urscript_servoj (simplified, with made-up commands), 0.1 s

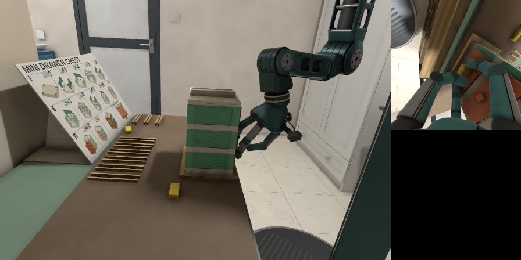R joints -69 -9 104 8 -105 36, 201 257 60, 37 27 -89, 74 50 46, 45, tips 0 17 128, 29 17 153, -37 21 152. Torso joints 787. Base. Camera -42 783 345, 57 -73 -38, -77 -63 5
servoj([-1.2067, -0.1561, 1.8167, 0.1431, -1.8315, 0.6296])
rq_move(177)
set_thumb([0.000, 0.017, 0.128])
set_index([0.029, 0.017, 0.153])
set_middle([-0.037, 0.021, 0.152])
set_torso([0.787])
set_base([0.000, 0.000, 0.0000])

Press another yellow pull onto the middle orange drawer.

servoj([-1.2072, -0.1569, 1.8285, 0.1430, -1.8414, 0.6316])
set_thumb([0.000, 0.017, 0.126])
set_base([0.000, 0.000, -0.0002])
